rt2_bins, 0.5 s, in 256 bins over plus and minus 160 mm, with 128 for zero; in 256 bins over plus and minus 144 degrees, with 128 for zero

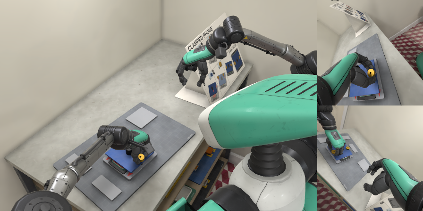R 467 -160 251, 1 0 -100, 84 54 1, 34, tips 15 22 124, 24 71 125, 6 72 125, -10 41 66, -21 39 60. L 454 79 60, -1 0 -100, -39 92 0, 23, tips 14 -27 125, 23 -65 125, 7 -66 126, -10 -40 66, -22 -39 59. Base. Camera -58 425 795, 59 -49 -64, -65 -76 -1

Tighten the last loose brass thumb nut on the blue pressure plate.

0 128 128 128 128 128 128 165 128 128 128 128 128 128 128 128 128 128 128 128 128 128 128 128 129 128 128 128 89 240 128 121 127 128 133 128 127 133 127 128 128 124 129 128 125 128 128 128
